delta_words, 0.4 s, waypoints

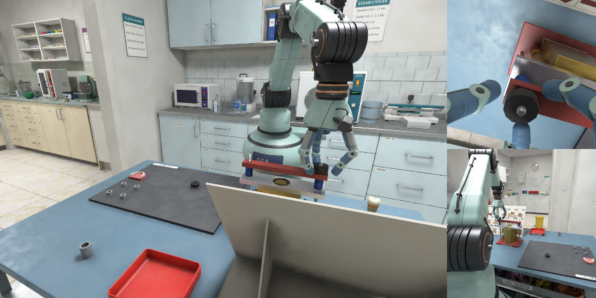R 219 201 468, 1 100 -1, -81 1 58, 44, tips 0 -30 147, 26 15 147, -26 15 147. Base. Camera 1262, 0 32 95, 100 0 0

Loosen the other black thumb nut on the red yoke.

R right 0 cw 41 close 11t500508500i493496500m506497500 B500500500
